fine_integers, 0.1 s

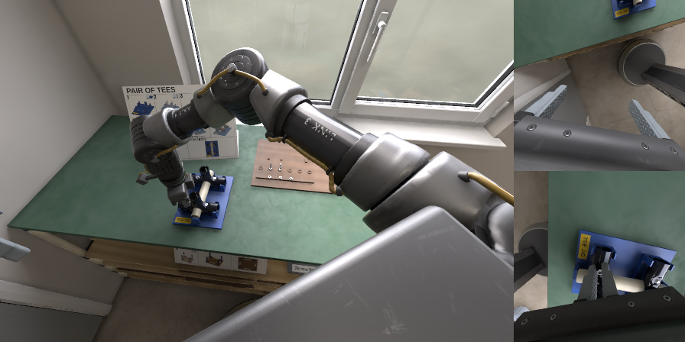R 530 30 78, 0 0 -100, 99 -11 0, 10. L 420 291 334, 0 0 -100, -87 -50 0, 110. Base. Camera 119 -32 655, 57 -27 -77, -43 -90 0
53000,3002,7767,23402,20914,-52,979,42011,29084,33352,27194,-15711,68,11000,0,0,0

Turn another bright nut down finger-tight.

53161,2951,7747,26937,16109,-60,926,42031,29037,33363,27195,-15713,64,11000,3,0,-1
